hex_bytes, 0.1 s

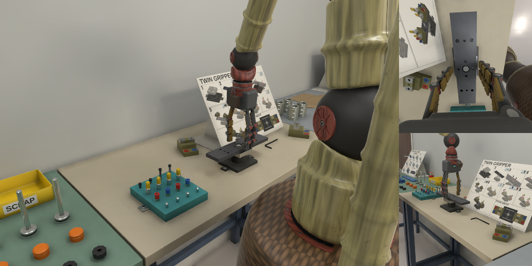R 139 414 949, 0 100 0, 68 0 -73, 72. Camera 504, 0 38 93, 100 -1 0

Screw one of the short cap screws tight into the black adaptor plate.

77C7ED7947FE7FD80EC2A
